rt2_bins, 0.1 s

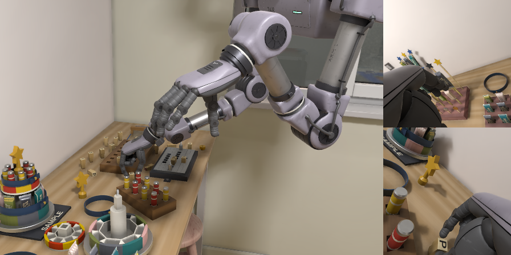R 434 -283 42, 5 -1 -100, 94 -33 5, 9, tips 15 29 124, 22 64 125, 5 43 74, -11 40 66, -27 38 59. L 439 260 394, 17 0 -99, -99 0 -17, 96, tips 15 12 123, 26 -105 124, 5 -106 125, -16 -106 122, -40 -102 103. Base. Camera 663 859 620, -34 -88 -33, -94 35 5

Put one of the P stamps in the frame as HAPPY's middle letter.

0 128 128 128 128 128 128 241 128 129 128 128 127 128 128 128 128 128 128 128 128 128 128 128 128 128 128 128 128 0 128 128 128 128 128 128 128 128 128 128 128 128 128 128 128 128 128 128
